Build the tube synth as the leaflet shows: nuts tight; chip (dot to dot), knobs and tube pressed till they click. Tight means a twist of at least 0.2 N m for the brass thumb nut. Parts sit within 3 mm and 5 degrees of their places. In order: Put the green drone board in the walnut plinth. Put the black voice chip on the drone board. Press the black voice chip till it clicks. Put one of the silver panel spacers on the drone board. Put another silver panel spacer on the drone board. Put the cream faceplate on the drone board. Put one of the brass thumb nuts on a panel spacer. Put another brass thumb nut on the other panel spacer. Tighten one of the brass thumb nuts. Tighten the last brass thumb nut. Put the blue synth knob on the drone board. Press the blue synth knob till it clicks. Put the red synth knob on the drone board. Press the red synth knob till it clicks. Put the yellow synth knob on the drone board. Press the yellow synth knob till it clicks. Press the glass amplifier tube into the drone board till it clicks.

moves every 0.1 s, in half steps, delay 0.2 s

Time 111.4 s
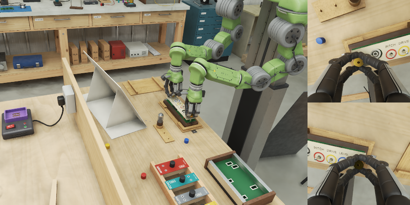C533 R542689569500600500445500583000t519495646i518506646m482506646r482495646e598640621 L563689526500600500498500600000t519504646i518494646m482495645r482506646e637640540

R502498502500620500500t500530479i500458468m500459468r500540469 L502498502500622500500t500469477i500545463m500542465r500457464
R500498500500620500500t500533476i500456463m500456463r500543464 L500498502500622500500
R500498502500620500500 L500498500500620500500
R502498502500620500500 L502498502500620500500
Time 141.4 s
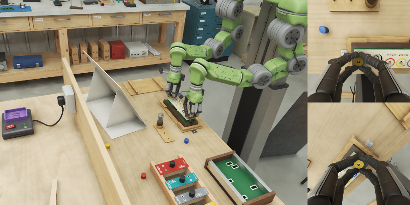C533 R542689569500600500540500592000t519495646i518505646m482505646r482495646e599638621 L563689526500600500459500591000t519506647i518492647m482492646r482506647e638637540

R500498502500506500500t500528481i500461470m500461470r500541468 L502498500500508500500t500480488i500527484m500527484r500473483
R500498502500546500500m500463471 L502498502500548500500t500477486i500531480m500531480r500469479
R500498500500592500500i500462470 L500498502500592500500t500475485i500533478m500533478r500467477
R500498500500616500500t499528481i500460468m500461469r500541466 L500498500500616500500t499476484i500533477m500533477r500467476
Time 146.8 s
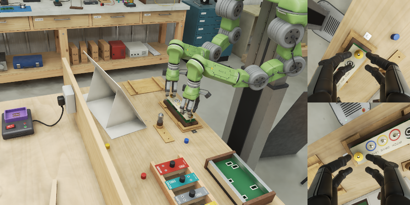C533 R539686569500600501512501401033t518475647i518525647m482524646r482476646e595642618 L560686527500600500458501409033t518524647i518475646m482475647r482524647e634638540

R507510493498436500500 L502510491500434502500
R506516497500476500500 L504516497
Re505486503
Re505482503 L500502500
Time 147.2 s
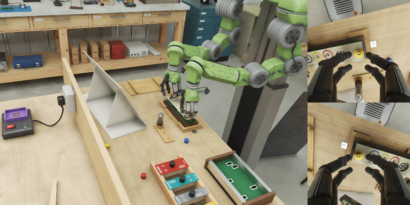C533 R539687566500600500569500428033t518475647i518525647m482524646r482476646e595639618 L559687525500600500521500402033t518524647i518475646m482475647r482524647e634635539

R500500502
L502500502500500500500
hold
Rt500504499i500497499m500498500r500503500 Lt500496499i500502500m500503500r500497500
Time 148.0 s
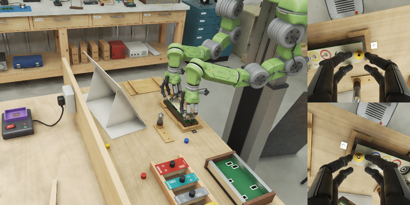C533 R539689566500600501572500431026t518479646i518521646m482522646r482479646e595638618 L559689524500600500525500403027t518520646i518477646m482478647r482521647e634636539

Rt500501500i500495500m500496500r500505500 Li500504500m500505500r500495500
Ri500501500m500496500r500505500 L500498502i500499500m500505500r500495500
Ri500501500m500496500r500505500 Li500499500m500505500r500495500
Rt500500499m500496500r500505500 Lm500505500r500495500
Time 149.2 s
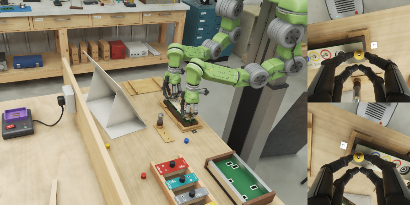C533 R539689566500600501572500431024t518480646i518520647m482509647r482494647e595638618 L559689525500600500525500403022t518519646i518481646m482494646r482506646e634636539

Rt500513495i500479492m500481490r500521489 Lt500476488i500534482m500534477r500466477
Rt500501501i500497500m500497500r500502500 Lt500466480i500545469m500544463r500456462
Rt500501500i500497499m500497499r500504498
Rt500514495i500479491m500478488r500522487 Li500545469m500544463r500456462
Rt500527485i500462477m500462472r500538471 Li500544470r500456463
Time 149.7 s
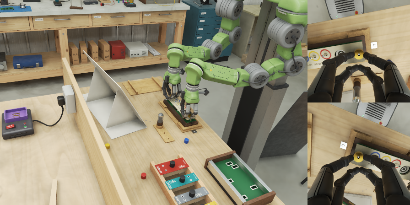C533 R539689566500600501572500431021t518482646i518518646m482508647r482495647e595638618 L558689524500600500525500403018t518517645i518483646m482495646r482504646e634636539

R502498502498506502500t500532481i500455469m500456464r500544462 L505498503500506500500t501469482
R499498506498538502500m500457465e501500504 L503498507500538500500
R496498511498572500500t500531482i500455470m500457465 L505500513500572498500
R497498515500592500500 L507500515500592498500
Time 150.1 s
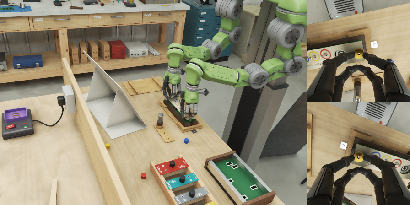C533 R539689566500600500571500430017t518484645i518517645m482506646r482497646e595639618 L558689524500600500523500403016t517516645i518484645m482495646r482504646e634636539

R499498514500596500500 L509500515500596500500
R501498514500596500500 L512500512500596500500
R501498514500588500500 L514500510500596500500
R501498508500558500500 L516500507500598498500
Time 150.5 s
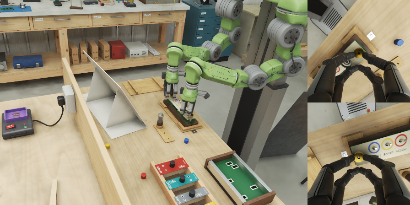C533 R538689569500600500511500401017t518484645i518517645m482506645r482497646e596641619 L558689528500600500458500409016t518515644i518483645m482495646r482504646e634639540

Re498502500 L517500505498598498500e507524503
L518500501498598500500
L520500496500598500500t500471484
L521500492500598498500
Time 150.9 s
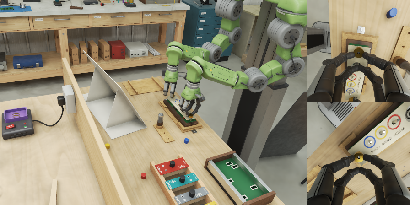C533 R538690571500600499477499403017t517484645i518517645m482506645r482497646e596643620 L560689531500600500410500456015t519515644i518483645m482495646r482504646e635642541

L519500492500592500500
L511500496498560500500
L505500495
hold
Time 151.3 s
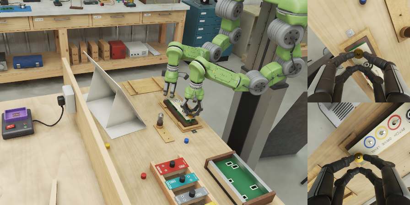C533 R538689571499600500478499402017t517484645i518517646m482506645r482497646e596643620 L564689531500600501402500518017t520516645i518483645m482495646r482504646e637646541

hold
R503500504500532500500 L500500490500502500500t500477489i501535480m500536475r500464475
R505500507500556500500i499454469 Lt500492497i500513495m500514493r500486493
R505498505500544498500 Lt500501500i500500501m500500501r500501500
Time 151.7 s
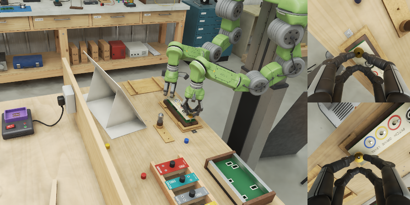C533 R538689571499600499476499403017t517484645i518517646m482506645r482497646e596643620 L564689531500600500403500523015t518515645i518484645m482495646r482504646e638647541

R502498502502518498500t502530483i499455470 Lt501501500i500499500m500499500
Ri499455470 Lt501502500i500499500m500499500r500501500
Ri499455469 Lt501502500i500499499m500498499r500501499
Ri498455469 Lt500505500i500496500m500493500r500506500
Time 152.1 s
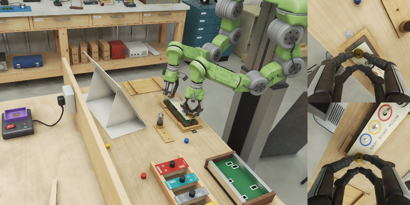C533 R539690572500600500452500412017t517484645i518517646m482506645r482497646e596645620 L564689531500600500403500523021t518518645i518481646m482493647r482507647e638647541

Ri498455469 Lt500510500i500492500m500485500r500515500
Ri498455469 L504498499i500491500m500485500r500516500
Ri498455469 Lt500504501i500496500
Ri498455469 Lt500499501i500501500m500494500r500507500
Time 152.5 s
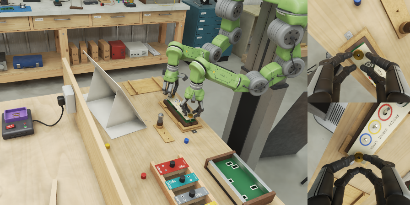C533 R539690572500600500453500412017t518484645i518517646m482506645r482497646e596644620 L564690530500600500403500523030t519523646i518477646m482487646r482512646e638647541

Ri498455469 L502498500t500497500i500504500
Ri498455469 Lt500497500
Ri498455469
R502498502500516500500i498455469
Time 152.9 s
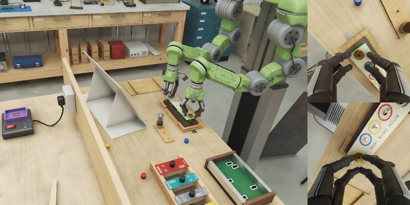C533 R539690572500600500453500412017t518484645i518517646m482506645r482497646e596644620 L564689530500600500403500523035t519526646i518474646m482476646r482524646e638647541

R505498505500538500500i498455469
R507498505500542500500i498455469
R505498503500526500500i498455469
Ri498455469
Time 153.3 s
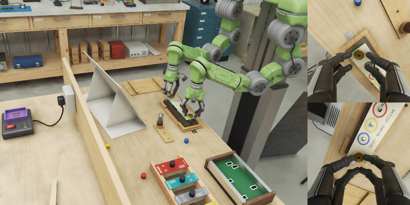C533 R539690573500600500439500421017t518484645i518517646m482506645r482497646e596645620 L564689530500600500403500523033t519524646i518476646m482476646r482524646e638647541

Ri498455469
Ri498455469
R502498502500510500500i498455469
R505498503500526500500i498455469
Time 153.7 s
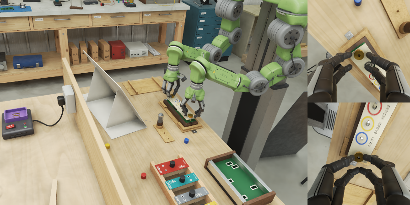C533 R539690573500600500434500425017t518484645i518517646m482506645r482497646e597646621 L564689530500600500403500523033t519524646i518476646m482476646r482524646e638647541

R505498503500530500500i498455469
R504498501500518500500i498455469
Ri498455469
Ri498455469
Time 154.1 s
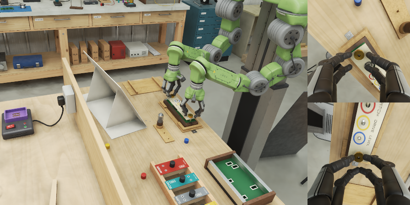C533 R540690573500600500424500435017t518484645i518517646m482506645r482497646e597647621 L564689530500600500403500523033t519524646i518476646m482476646r482524646e638647541

Ri498455469
R502498500500510500500i498455469
R504498501500526500500i498455469e502496502
R505498503500528500500i498455469
R504498501500518500500i498455469
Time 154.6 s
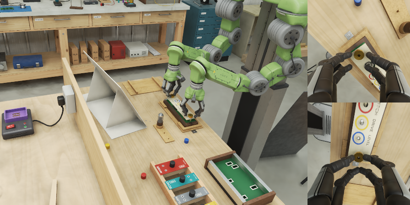C533 R540690573500600500421500438017t518484645i518517646m482506645r482497646e597647621 L564689530500600500403500523033t519524646i518476646m482476646r482524646e638647541

Ri498455469
Ri498455469
Ri498455469
Rt501517493i499474488m500475486r500525485
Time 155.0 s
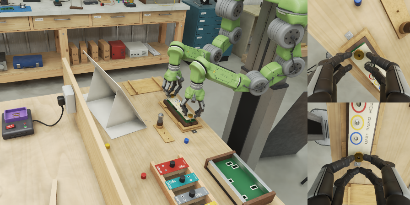C533 R540690574500600500415500447017t518484645i518517646m482506645r482497646e598647621 L564689530500600500403500523033t519524646i518476646m482476646r482524646e638647541

Rt499500500i500499500m500499500r500501500
Rt500499500i500501500m500501500r500499500
Rt500499500i500501500m500501500r500499500
Rt501499499i500501499m500501499r500499499
Rt501498499i500502499m500502499r500498499
Rt501491500i500509500m500512500r500489500
Rt501489501i500509501m500515501r500483501
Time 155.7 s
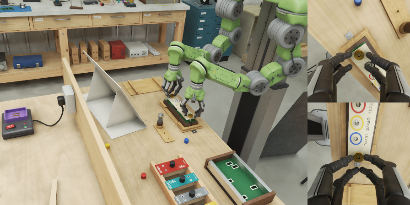C533 R540690573500600500415500447023t518480646i518519646m482509646r482494646e597646621 L564689530500600500403500523033t519524646i518476646m482476646r482524646e638647541

Rt500493501i500506501r500484501
Rt500499501i500500501
Rt500503501i500497501m500503500
Rt500504500i500497500
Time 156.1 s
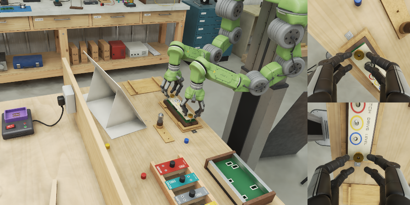C533 R540690573500600500415500447040t519471646i518527646m482521647r482480647e597647621 L564689530500600500403500523033t519524646i518476646m482476646r482524646e638647541

hold
hold
Rt500501500
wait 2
L500498502
hold
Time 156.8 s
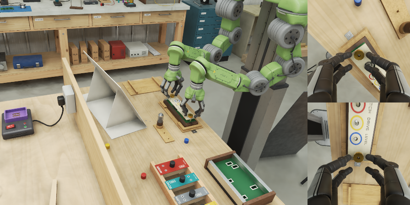C533 R540690573500600500415500447033t518475646i518524647m482524647r482476647e597647621 L564689530500600500403500523033t519524646i518476646m482476646r482524646e638647541

hold
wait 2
L502498498500492500500
L499486484500454500500
L495474472500414500500
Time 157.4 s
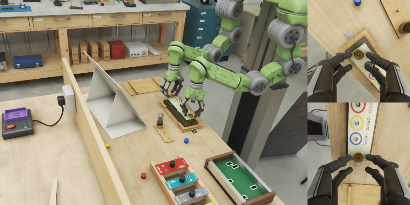C533 R540690573500600500415500447033t518475646i518524647m482524647r482476647e597647621 L564689530500600500403500523033t519524646i518476646m482476646r482524646e638647541

L494478481500394500500
L495492497500388500500
L495498505500388500500e496484501
L493498503498388500500
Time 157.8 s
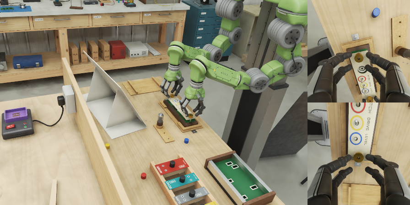C533 R540690573500600500415500447033t518475646i518524647m482524647r482476647e597647621 L563686526500600500404500473033t519524646i518476646m482476646r482524646e636642540

L492498500498388500500
L491500498500388500500
L493500493500388500500
L494500491500388500500e491494496
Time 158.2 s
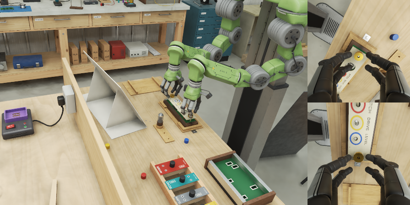C533 R540690573500600500415500447033t518475646i518524647m482524647r482476647e598646621 L561686526500600500454500411033t519524646i518476646m482476646r482524646e636638540

L498500488500388502500e493500497
L499502486500388502500e497502496
L505502485500388500500e499502496
L510504488500396500500e504506497
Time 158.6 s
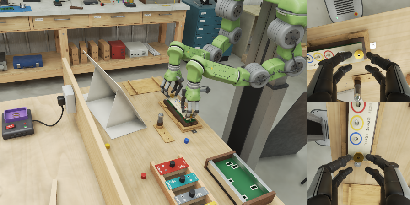C533 R540690573500600500415500447033t518475646i518524647m482524647r482476647e597647621 L560686524500600500533500405033t519524646i518476646m482476646r482524646e634636539

L509510492498434500500e506508499
L506516499500474500500
L502512502500496500500
hold
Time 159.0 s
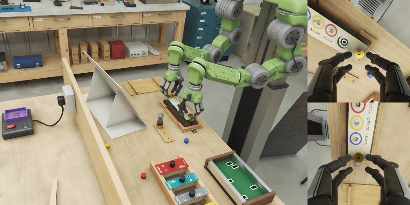C533 R540690573500600500415500447033t518475646i518524647m482524647r482476647e597647621 L561687522500600500585500447033t519524646i518476646m482476646r482524646e635636539

hold
L502498500
Lt500498500i500501500m500502500r500498500
Lt500496500i500504500m500505500r500495500
Lt500496500
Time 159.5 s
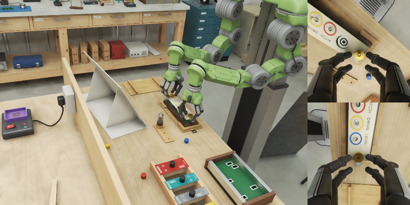C533 R540690573500600500415500447033t518475646i518524647m482524647r482476647e597647621 L561689522500600500586500449033t519524646i518476646m482476646r482524646e635637539

Lt500496500m500505500r500495500
Lt500496500i500504500m500505500r500495500
Lt500496500m500505500r500495500
Lt500501500i500503501m500505500r500495500
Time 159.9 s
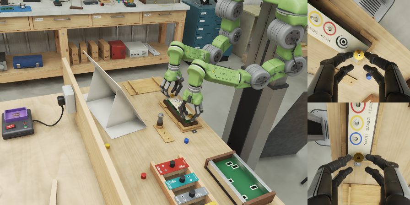C533 R540690573500600500415500447033t518475646i518524647m482524647r482476647e597647621 L561689522500600500586500449025t519520646i518479646m482480646r482520646e635637539

Li500499500m500505500r500495500
Li500499500m500505500r500495500
Lm500505500r500495500
Lm500505500r500495500
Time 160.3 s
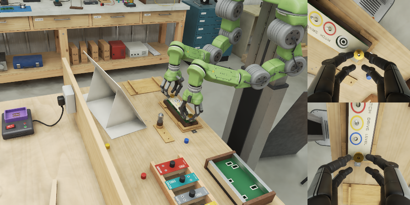C533 R540690573500600500415500447033t518475646i518524647m482524647r482476647e597647621 L561689522500600500586500449023t519520647i518481647m482486647r482514647e635637539

Lm500505500r500495500
Lm500505500r500495500
Lt500499500i500501500m500501500r500499500
Lt500486495i500520492m500518490r500482490
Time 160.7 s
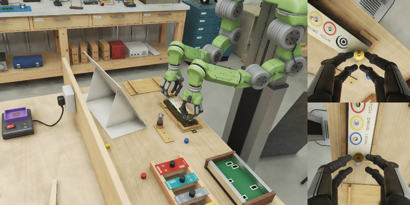C533 R540690573500600500415500447033t518475646i518524647m482524647r482476647e597647621 L561689522500600500586500449024t519520646i518480646m482492647r482509647e635637539

Lt500498500i500502500m500503499r500497499
Lt500496499i500506498m500508497r500492497
Lt500483493i500524489m500525486r500475486
Lt500470484i500540475m500540470r500460470
Lt500467481i500544470m500543464r500457464
L500498502500504500500i500545470m500543463r500457463
L499498504500524500500m500543464r500457464
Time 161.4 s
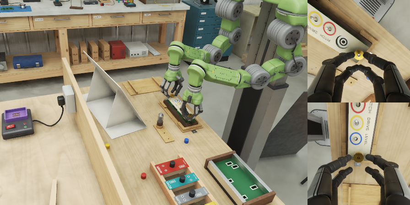C533 R540690573500600500415500447033t518475646i518524647m482524647r482476647e597647621 L561689522500600500586500449017t519517646i518483645m482495646r482505646e635637539

L495498505500546500500i500544471
L495498507500558500500
L495498507500556500500
L499498506500538500500
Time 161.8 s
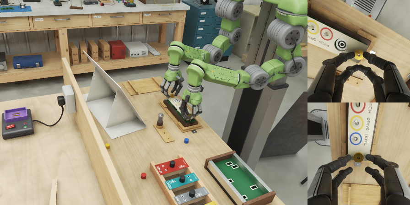C533 R540690573500600500415500447033t518475646i518524647m482524647r482476647e597647621 L560689522500600500573500431016t520516645i518484645m482496646r482505646e634638539

R502498502
hold
hold
L501500504500518500500
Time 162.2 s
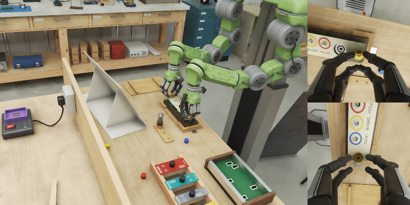C533 R540690573500600500415500447033t518475646i518524647m482524647r482476647e597647621 L559689523501600500556500417017t521516645i518484645m482496646r482505646e634639539

L501500504500530500500
L501498504500524500500
L502498502500512500500
Lt497468481i501544471
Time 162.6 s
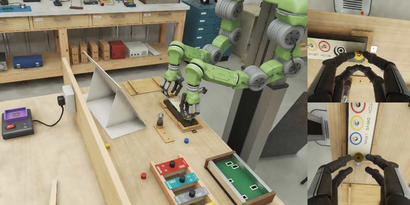C533 R540689573500600500415500447033t518475646i518524647m482524647r482476647e598647621 L559689523500600500547500412017t521516645i518483645m482496646r482505646e633639539

Li502544471
Lt498475487i501535480m500535475r500465475
Lt499491497i501513496m500513494r500487494
Lt500501500i500500501m500500501r500500501
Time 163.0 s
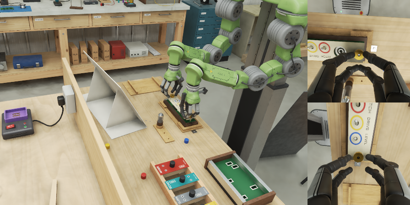C533 R540689573500600500415500447033t518475646i518524647m482524647r482476647e597647621 L559689524500600500545500411017t521516645i518483645m482496646r482505646e633639539

Lt500501500i500499500m500499500r500501500
L502500502t500502499i500499499m500499499r500501499
Lt500502500i500499499m500499499r500501499
Lt500506500i500495499m500494499r500506499
Lt499508501i500492500m500486500r500514500
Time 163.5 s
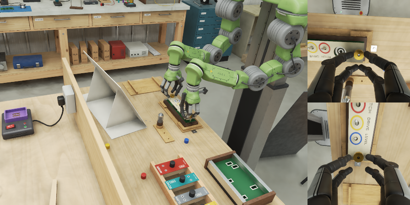C533 R540689573500600500415500447033t518475646i518524647m482524647r482476647e598647621 L559689524501600500544500410022t521519646i518480646m482493647r482507647e633639539

Lt498506501i500493501m500485501r500515501
Lt498502501i500497501m500488501r500511501
R502496502 L502496500t498498500i500501501
R500480502 L502480500t499497500i500503500
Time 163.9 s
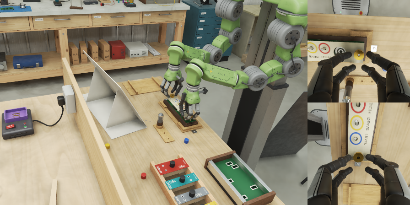C533 R540689573500600500415500447033t518475646i518524647m482524647r482476647e597647621 L559689524501600500544500410036t520526646i518474646m482483646r482518646e633640539

R497464507 L503466493502504498500i500503500r500501500
R481462528 L502466469506516487500
R463470552 L503478438511530471500
R446476571 L500492413513542459500
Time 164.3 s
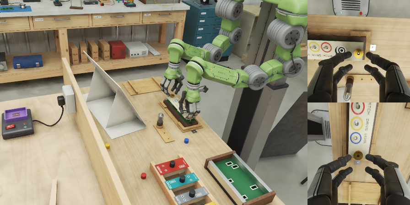C533 R540686574500600500415500447033t518476646i518524647m482524647r482476647e597645621 L559686523501600500543500410032t518524646i518475646m482477647r482523647e633638539

R436480581 L500502400510548453500e396442444
R433480588 L503520406506548456500e405460451
R435480589 L506536422503542463500
R441482586 L508542446501530471500
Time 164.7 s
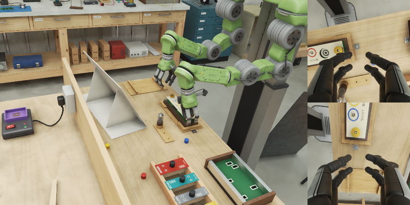C533 R530680587500600500415500447033t518476646i518524647m482524647r482476647e594641623 L560684507528596505517500401031t518523646i518476646m482476647r482523647e615627530

R446478579 L505532464497520482500e461512485
R457484565 L505518483497512493500e480508494
R470488546 L503506495
R484492523
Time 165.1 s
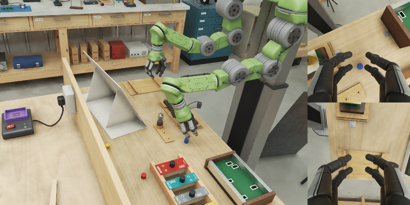C533 R518677603501600499415500447033t518476646i518524647m482524647r482476647e587636626 L561690494548588499495502400031t518523646i518476646m482476647r482523647e602626523

L502500502498500500500
hold
hold
hold
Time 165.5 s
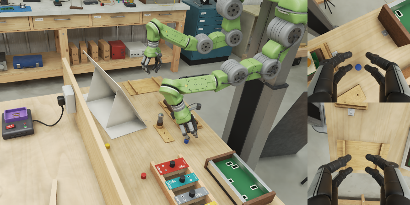C533 R512675611500600500415500447033t518476646i518524647m482524647r482476647e584634627 L561692493550587496491501400031t518523646i518476646m482476647r482523647e602627523

L498516502
L494532503
L496540503
L500536500
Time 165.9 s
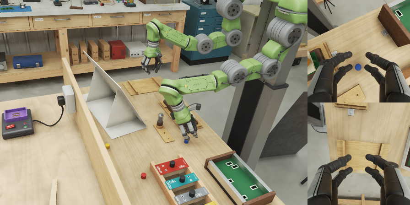C533 R512675611500600500415500447033t518476646i518524647m482524647r482476647e584634627 L561693493550587496492500400031t518523646i518476646m482476647r482523647e601627523

L502522500
hold
hold
hold
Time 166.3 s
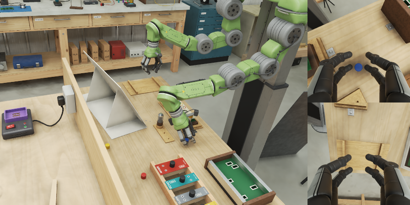C533 R512675611500600500415500447033t518476646i518524647m482524647r482476647e584635627 L560700493550586496492501400031t518523646i518476646m482476647r482523647e600631523

L502500502t500498500i500502500m500503500r500497500
Lt500495500i500504500m500506500r500495500
Li500504500r500495500
Lt500495500i500504500m500506500r500495500
